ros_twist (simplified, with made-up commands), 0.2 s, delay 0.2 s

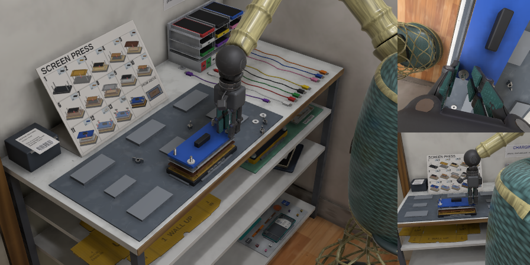R 567 26 94, 0 0 -100, 97 -24 0, 29. Base. Camera 80 1346 1107, 33 -74 -59, -91 -40 0

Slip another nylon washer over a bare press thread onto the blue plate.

twist: {linear: {x: -0.011, y: -0.061, z: 0.045}, angular: {x: 0.00, y: 0.00, z: 0.00}}
gripper: {position: 0.029}
cmd_vel: {linear: {x: 0.000, y: 0.000}, angular: {z: 0.00}}
